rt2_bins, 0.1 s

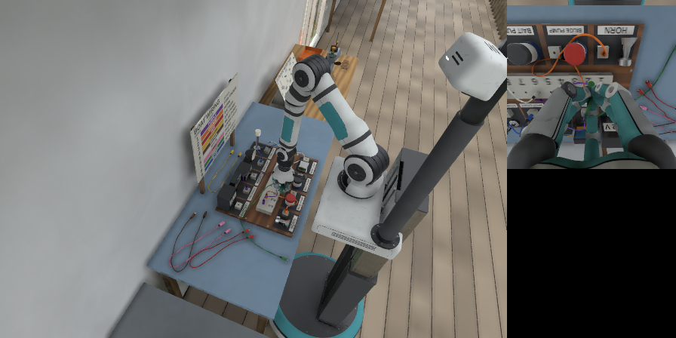R 355 -127 976, -4 1 -100, 80 60 -3, 1, tips 0 -8 144, 8 -2 144, 5 7 145, -4 8 145, -8 -4 145. Base. Camera 178 816 2196, 22 -62 -76, -93 -38 4

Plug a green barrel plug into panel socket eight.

0 134 107 128 129 128 135 195 128 128 128 128 128 128 128 128 128 128 128 128 128 128 128 128 128 128
